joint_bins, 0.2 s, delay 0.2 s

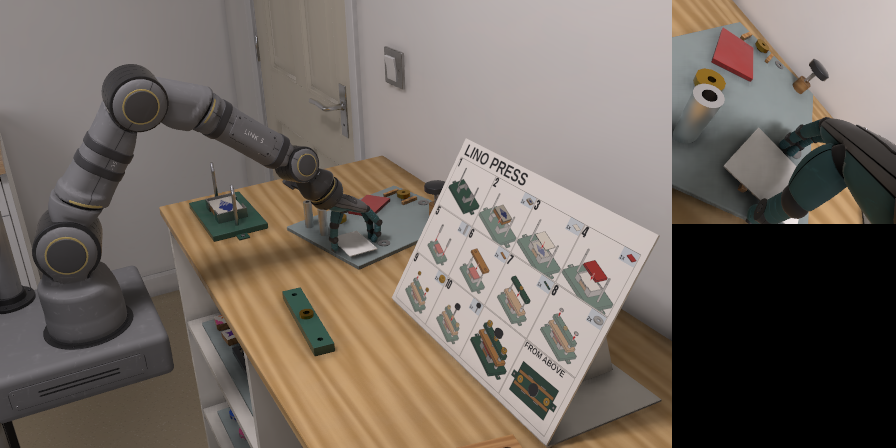R joints 10 26 12 104 -20 14 17, 570 16 972, 0 0 -100, 100 0 0, 67, tips 13 -1 105, 20 79 106, 6 79 105. Torso joints 593. Base. Camera 38 -1215 1652, 34 84 -43, 91 -40 -7

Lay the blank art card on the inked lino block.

128 128 128 128 128 128 128 177 128 130 128 128 128 128 128 127 128 128 128 128 128
